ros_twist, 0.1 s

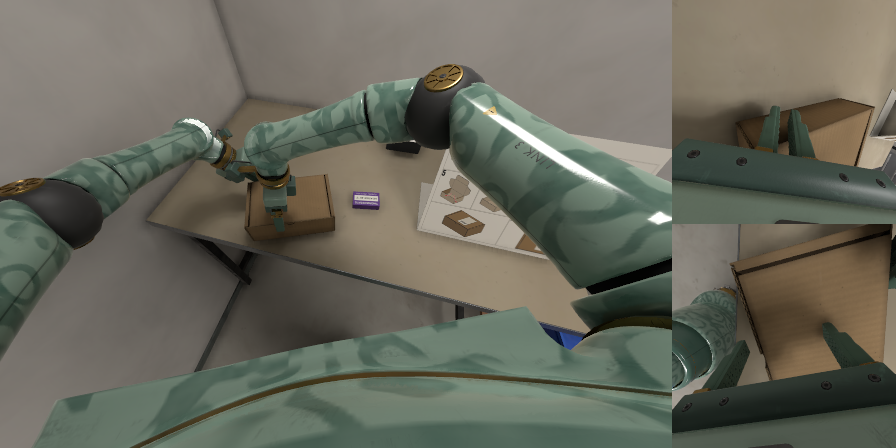R 492 75 868, 2 11 -99, 100 -3 2, 94. L 631 119 841, 9 -53 -84, -26 -83 50, 12. Base. Camera 135 -12 1350, 51 -9 -85, -17 -98 0

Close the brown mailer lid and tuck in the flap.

right_twist: {linear: {x: 0.000, y: 0.000, z: 0.000}, angular: {x: 0.00, y: 0.00, z: 0.00}}
right_gripper: {position: 0.094}
left_twist: {linear: {x: 0.000, y: 0.000, z: 0.000}, angular: {x: 0.00, y: 0.00, z: 0.00}}
left_gripper: {position: 0.012}
cmd_vel: {linear: {x: 0.000, y: 0.000}, angular: {z: 0.00}}
